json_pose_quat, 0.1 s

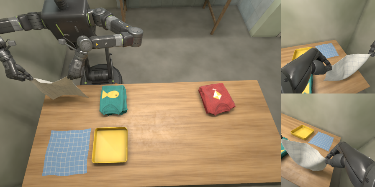R 477 -170 324, 0 37 -93, 100 0 0, 0, tips 11 42 125, 17 52 126, 6 45 63, -10 43 56, -22 42 51. L 484 54 325, -2 -60 -80, -100 3 0, 0, tips 15 -41 125, 17 -51 126, 7 -45 63, -10 -43 56, -22 -42 51. Base. Camera 969 443 1074, -42 2 -91, 7 100 -1
{"right": {"position": [0.477, -0.170, 0.324], "rotation": [0.136, -0.695, -0.693, -0.133], "gripper": 0.000, "thumb": [0.011, 0.042, 0.125], "index": [0.017, 0.052, 0.126], "middle": [0.006, 0.045, 0.063], "ring": [-0.010, 0.043, 0.056], "little": [-0.022, 0.042, 0.051]}, "left": {"position": [0.484, 0.054, 0.325], "rotation": [0.228, 0.661, -0.681, 0.218], "gripper": 0.000, "thumb": [0.015, -0.041, 0.125], "index": [0.017, -0.051, 0.126], "middle": [0.007, -0.045, 0.063], "ring": [-0.010, -0.043, 0.056], "little": [-0.022, -0.042, 0.051]}, "base": [0.000, 0.000, 0.000]}

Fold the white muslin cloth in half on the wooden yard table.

{"right": {"position": [0.492, -0.172, 0.323], "rotation": [0.134, -0.698, -0.691, -0.133], "gripper": 0.001, "thumb": [0.018, 0.067, 0.115], "index": [0.022, 0.027, 0.114], "middle": [0.006, 0.044, 0.063], "little": [-0.021, 0.041, 0.051]}, "left": {"position": [0.500, 0.054, 0.324], "rotation": [0.220, 0.661, -0.683, 0.217], "thumb": [0.018, -0.066, 0.115], "index": [0.022, -0.028, 0.114], "little": [-0.021, -0.041, 0.051]}}
